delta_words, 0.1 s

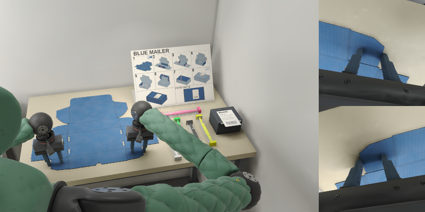R -75 1014 1056, -9 100 -2, -97 -9 -22, 42. L -416 1014 978, 9 100 2, -97 9 -22, 41. Base. Camera 1880, 1 59 81, 100 -2 0

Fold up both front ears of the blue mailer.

R left 4 up 12 near 1 tipleft 1 close 1 L right 4 up 12 away 1 tipright 1 close 1 B500500500
